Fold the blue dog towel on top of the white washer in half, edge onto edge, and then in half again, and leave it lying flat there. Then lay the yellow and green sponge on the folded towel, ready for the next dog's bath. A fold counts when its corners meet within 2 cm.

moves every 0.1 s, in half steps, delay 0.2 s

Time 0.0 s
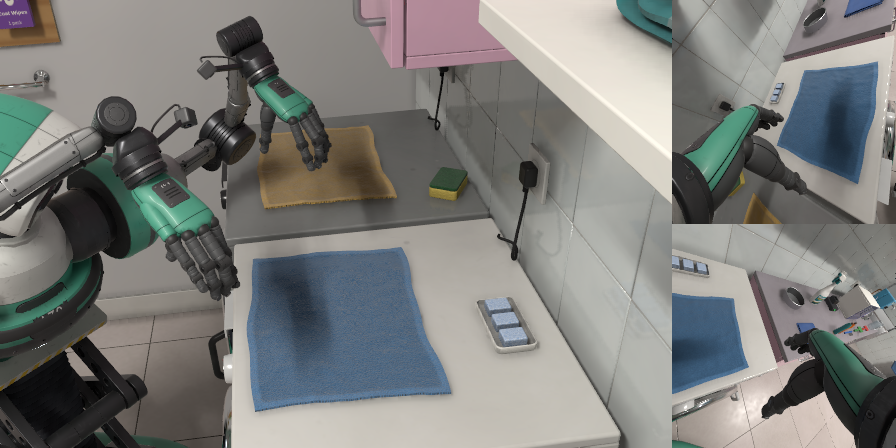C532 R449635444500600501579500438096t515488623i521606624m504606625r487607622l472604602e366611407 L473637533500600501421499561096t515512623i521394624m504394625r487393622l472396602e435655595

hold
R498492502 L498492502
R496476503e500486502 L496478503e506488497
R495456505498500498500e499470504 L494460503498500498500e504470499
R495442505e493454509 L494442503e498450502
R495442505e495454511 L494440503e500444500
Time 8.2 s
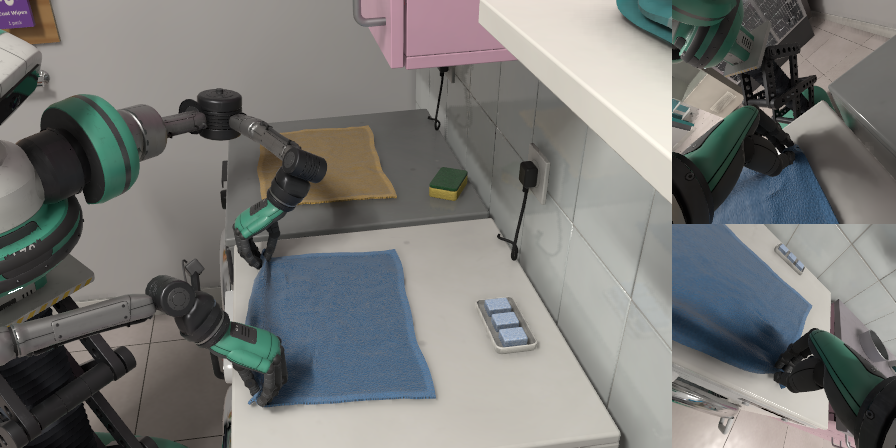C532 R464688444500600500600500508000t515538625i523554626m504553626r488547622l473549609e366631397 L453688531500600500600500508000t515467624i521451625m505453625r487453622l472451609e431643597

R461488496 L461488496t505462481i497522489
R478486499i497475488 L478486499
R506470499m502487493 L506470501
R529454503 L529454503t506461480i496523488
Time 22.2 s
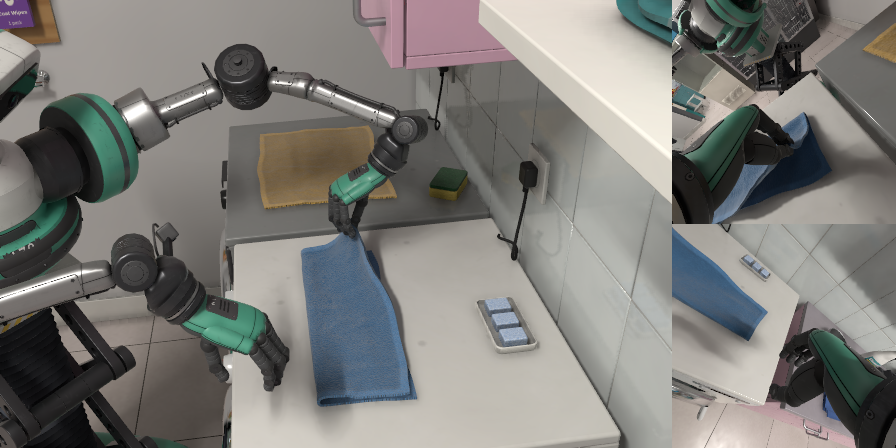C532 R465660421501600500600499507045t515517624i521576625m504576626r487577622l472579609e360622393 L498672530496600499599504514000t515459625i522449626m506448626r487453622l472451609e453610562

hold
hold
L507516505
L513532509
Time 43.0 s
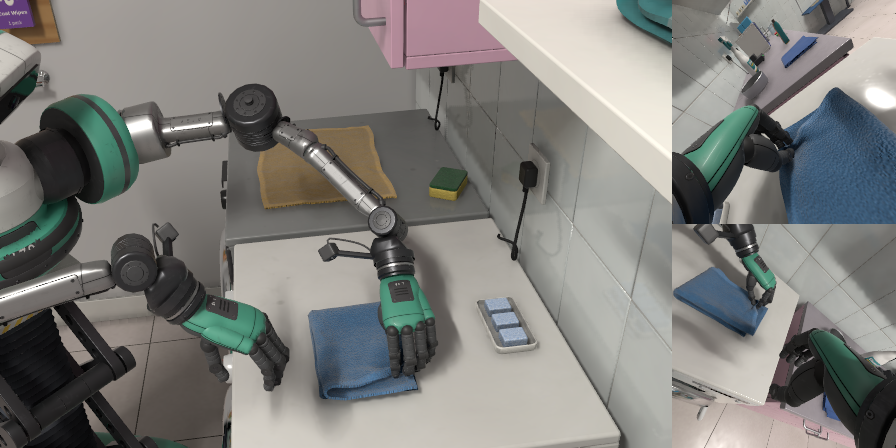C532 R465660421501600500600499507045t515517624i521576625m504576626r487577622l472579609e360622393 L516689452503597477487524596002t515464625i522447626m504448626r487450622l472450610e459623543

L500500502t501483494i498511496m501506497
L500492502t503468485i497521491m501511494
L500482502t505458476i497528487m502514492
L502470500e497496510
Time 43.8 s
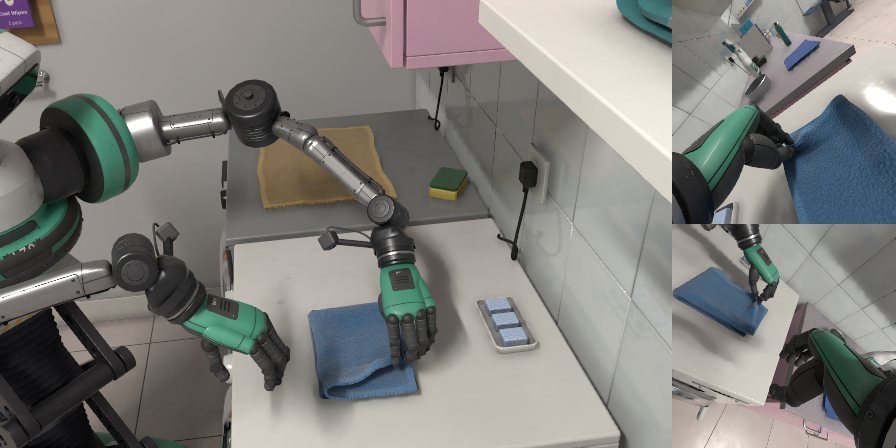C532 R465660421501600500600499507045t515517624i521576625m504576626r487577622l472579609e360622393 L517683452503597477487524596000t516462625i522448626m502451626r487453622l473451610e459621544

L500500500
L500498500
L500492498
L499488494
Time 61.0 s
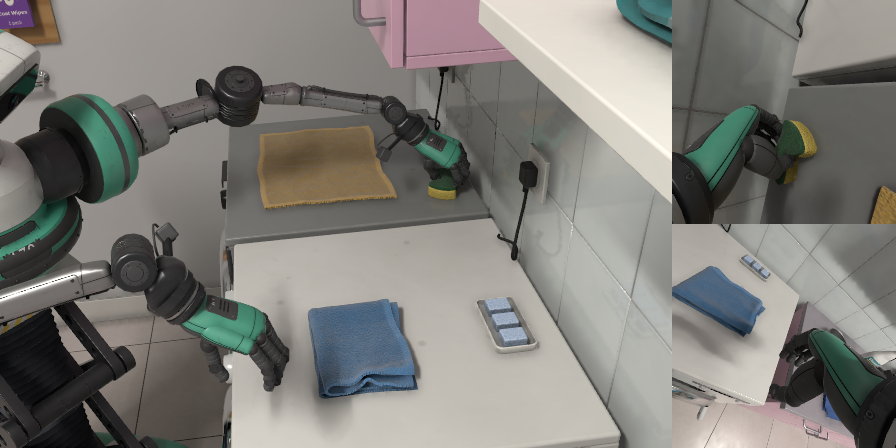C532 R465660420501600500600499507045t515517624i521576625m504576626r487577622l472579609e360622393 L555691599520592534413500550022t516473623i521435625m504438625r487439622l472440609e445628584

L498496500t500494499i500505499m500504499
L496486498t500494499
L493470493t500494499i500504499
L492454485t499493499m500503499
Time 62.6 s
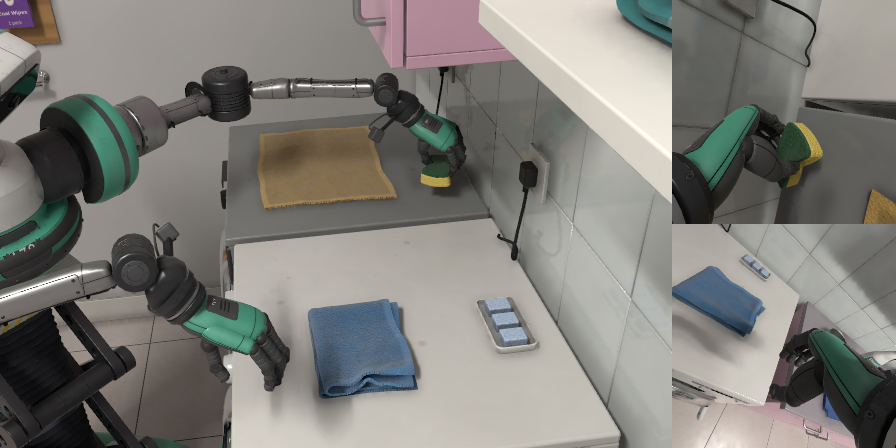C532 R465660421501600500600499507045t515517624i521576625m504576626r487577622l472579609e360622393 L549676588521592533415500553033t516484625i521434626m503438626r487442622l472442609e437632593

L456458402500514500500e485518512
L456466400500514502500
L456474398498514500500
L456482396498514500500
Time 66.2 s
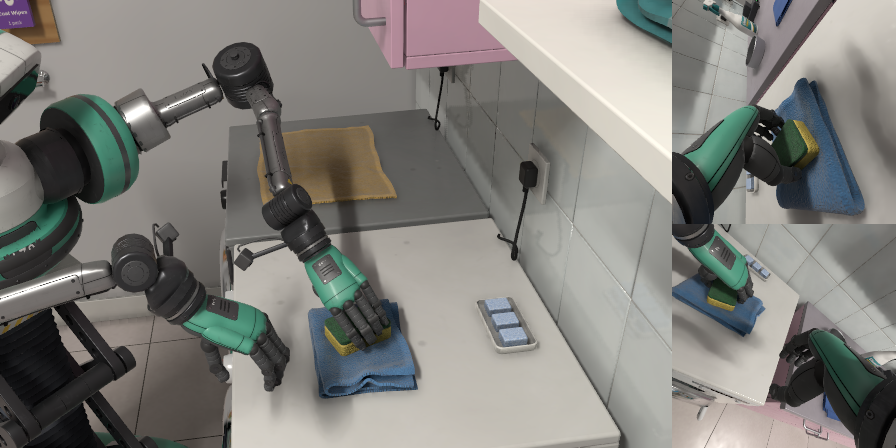C532 R465660421501600500600499507045t515517624i521576625m504576626r487577622l472579609e360622393 L500684470536592515461501592074t515498624i521408626m504412626r487411623l471410609e453610562

Lt500499500l501498499
L500492500l500499500
L500480500l500499500
L498456502
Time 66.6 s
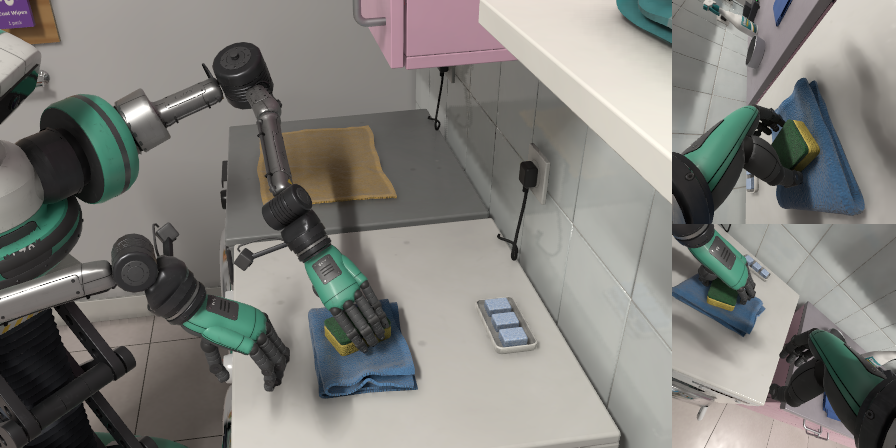C532 R465660421501600500600499507045t515517624i521576625m504576626r487577622l472579609e360622393 L500684470536592515461501592078t515500624i521407626m504407625r488406622l473406607e453610562

L499428508
L497416525
L495420547
L494436567e472524574
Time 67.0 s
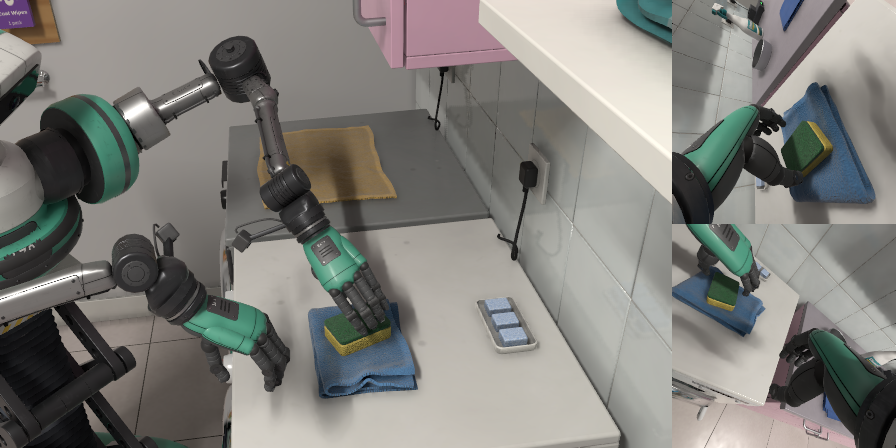C532 R465660420501600501600499507045t515517624i521576625m504576626r487577622l472579609e360622393 L500671472536592515461501592078t515500624i521407626m504407625r488406622l472405607e450607566

L493448581e469544582
L493460581
L496468569
L496480551502498500500
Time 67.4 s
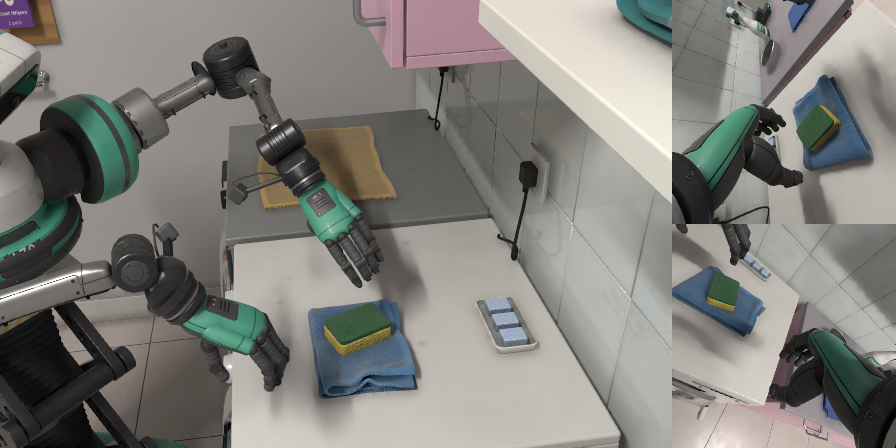C532 R465660421501600500600499507045t515517624i521576625m504576626r487577622l472579609e360622393 L498659489536592514461501592078t515500624i521407626m504407625r488406622l472405607e444614582

L498486532
L498492516
hold
hold
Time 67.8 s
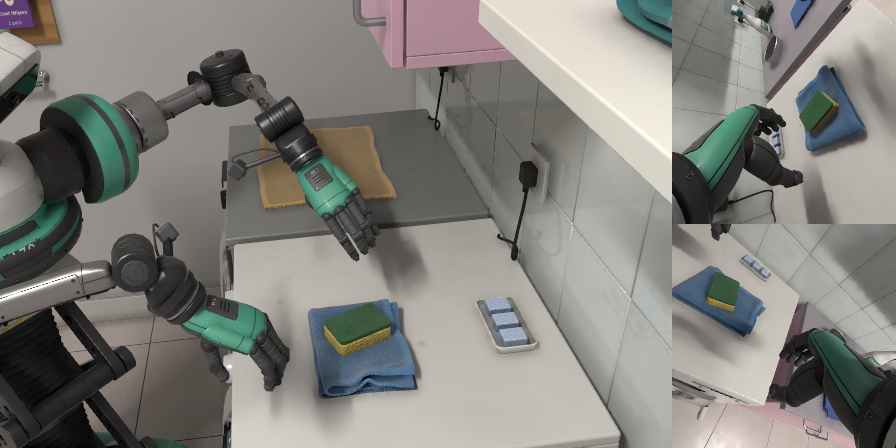C532 R465660421501600500600499507045t515517624i521576625m504576626r487577622l472579609e360622393 L498657495536592515461501592078t515500624i521407626m504407625r488406622l473405607e441620588

hold
hold
hold
hold
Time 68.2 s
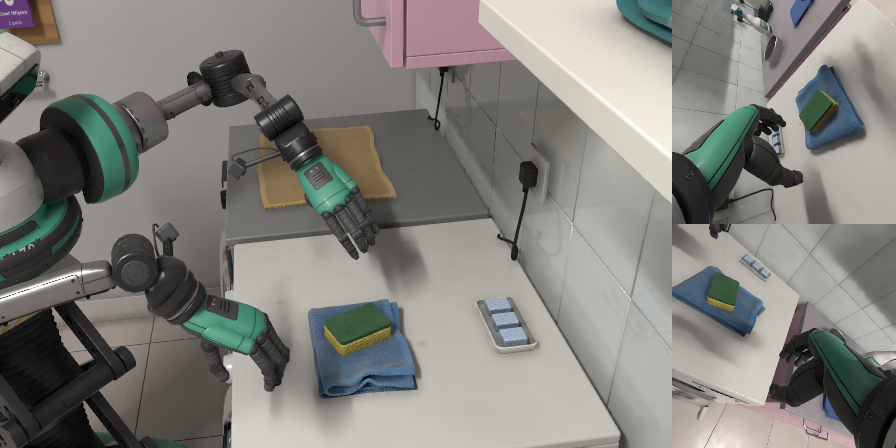C532 R465660421501600500600499507045t515517624i521576625m504576626r487577622l472579609e360622393 L498657495536592515461500592078t515500624i521407626m504407625r488406622l472405607e441620588

hold
hold
hold
hold
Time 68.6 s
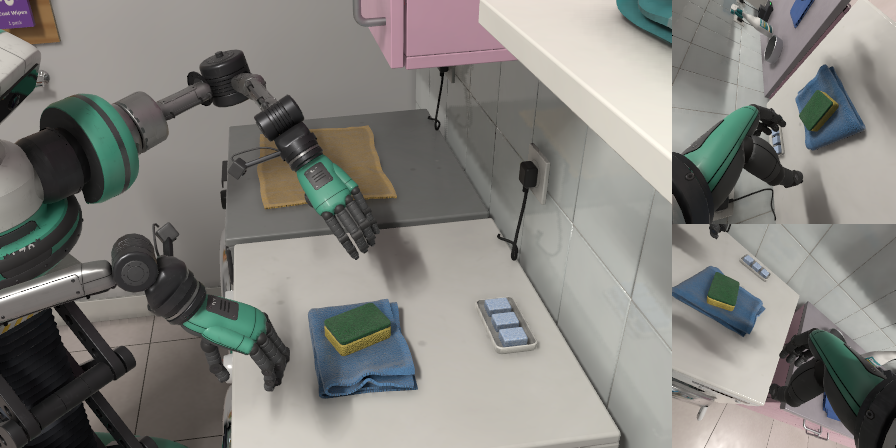C532 R465660421501600500600499507045t515517624i521576625m504576626r487577622l472579609e360622393 L498657495536592515461500592078t515500624i521407626m504407625r488406622l473405607e441620588

hold
hold
hold
hold
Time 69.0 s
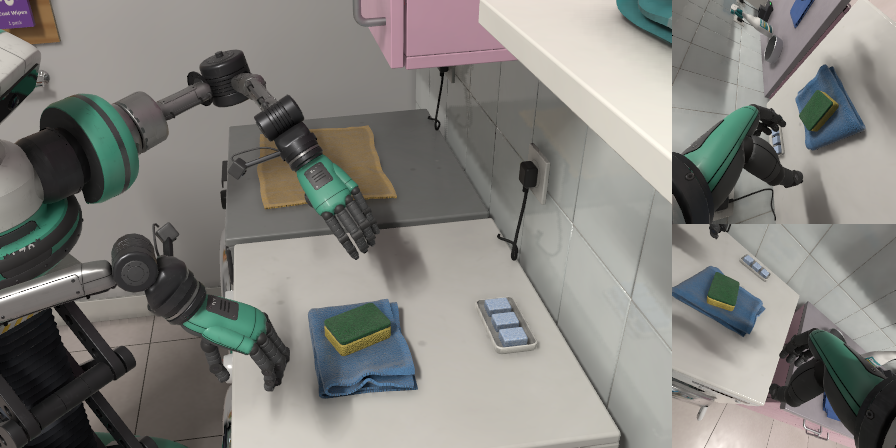C532 R465660421501600500600499507045t515517624i521576625m504576626r487577622l472579609e360622393 L498657495536592515461500592078t515500624i521407626m504407625r488406622l473405607e441620588

hold
hold
hold
hold
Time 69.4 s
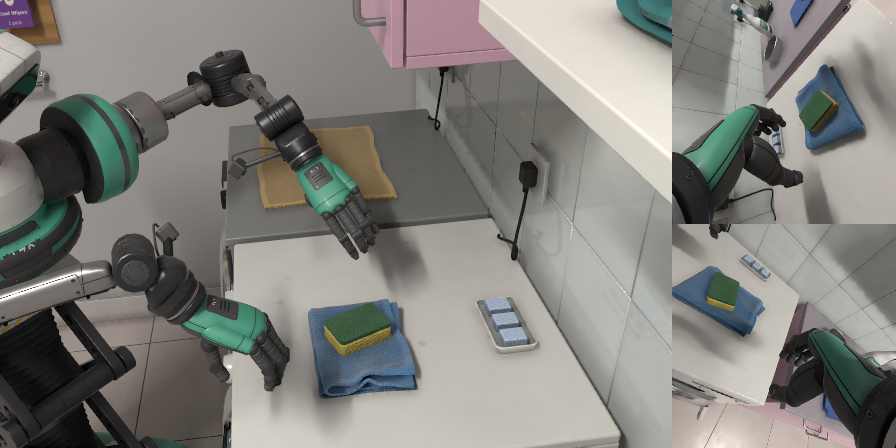C532 R465660421501600500600499507045t515517624i521576625m504576626r487577622l472579609e360622393 L498657495536592515461500592078t515500624i521407626m504407625r488406622l473405607e441620588

done
